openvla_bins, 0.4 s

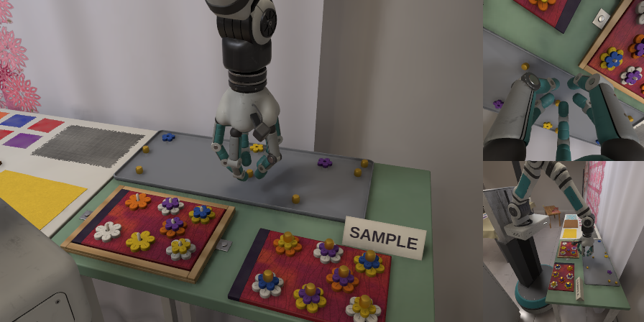R 13 9 770, 2 85 53, -73 -35 59, 32, tips 0 -24 146, 23 -7 146, 14 20 146, -14 19 146, -23 -7 147. Base. Camera 491, -3 -85 -53

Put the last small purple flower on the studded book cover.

190 108 168 129 144 138 51 128 128 128 128 128 128 128 128 128 128 128 128 128 128 128 128 128 128
